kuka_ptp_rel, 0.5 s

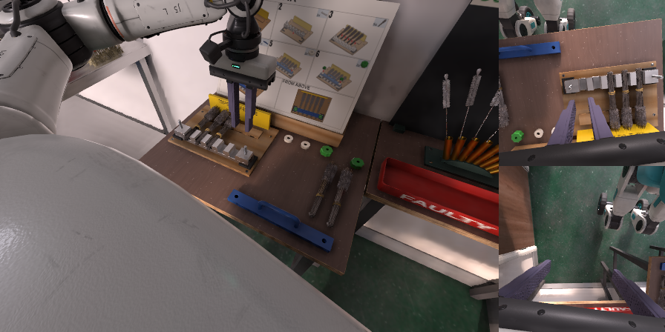R joints 118 76 -87 119 -68 113 -132, 330 -345 224, 0 0 -100, 0 100 0, 128. L joints 93 60 -85 103 -85 99 -126, 441 312 108, -4 0 -100, -19 98 1, 26. Torso joints 251. Base. Head 38 52. Camera 129 46 453, 49 38 -78, 62 -79 0

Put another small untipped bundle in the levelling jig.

R: PTP_REL {A1 0.24, A2 -0.21, A3 0.17, A4 -0.27, A5 0.26, A6 0.33, A7 0.08}
L: PTP_REL {A1 1.62, A2 -15.91, A3 -1.50, A4 1.50, A5 0.97, A6 -2.43, A7 16.48}
SET_torso({t1 -2.5})
